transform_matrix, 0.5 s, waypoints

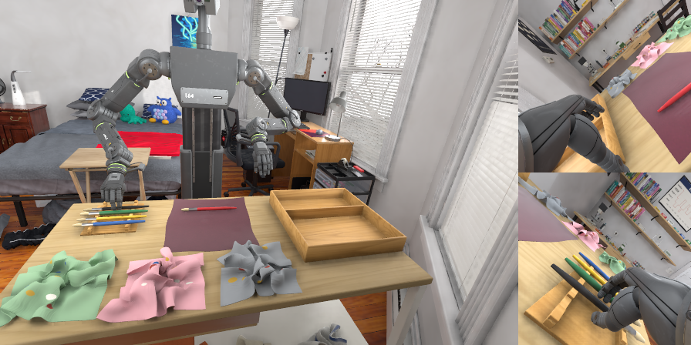R 412 -305 25, 31 0 -95, 95 0 31, 21, tips 13 22 105, 20 56 105, 5 57 106, -8 34 55, -18 33 50. L 359 196 128, 26 0 -97, -97 0 -26, 81, tips 13 10 103, 18 -89 104, 3 -90 105, -11 -90 102, -24 -88 86. Base. Camera 1273 -71 499, -89 26 -37, 25 96 8
right matrix: -0.002 0.952 0.307 0.412 1.000 0.003 -0.002 -0.305 -0.003 0.307 -0.952 0.025; gripper: 0.021; thumb: 0.013 0.022 0.105; index: 0.020 0.056 0.105; middle: 0.005 0.057 0.106; ring: -0.008 0.034 0.055; little: -0.018 0.033 0.050
left matrix: 0.001 -0.966 0.259 0.359 -1.000 -0.001 0.002 0.196 -0.002 -0.259 -0.966 0.128; gripper: 0.081; thumb: 0.013 0.010 0.103; index: 0.018 -0.089 0.104; middle: 0.003 -0.090 0.105; ring: -0.011 -0.090 0.102; little: -0.024 -0.088 0.086
base: 0.000 0.000 0.000

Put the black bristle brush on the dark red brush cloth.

right matrix: 0.002 0.954 0.301 0.412 1.000 -0.001 -0.002 -0.305 -0.002 0.301 -0.954 0.025; gripper: 0.000; thumb: 0.013 0.031 0.105; index: 0.020 0.046 0.106; middle: 0.005 0.046 0.106; ring: -0.008 0.033 0.055; little: -0.017 0.033 0.050
left matrix: -0.003 -0.967 0.256 0.359 -1.000 0.001 -0.005 0.196 0.005 -0.256 -0.967 0.128
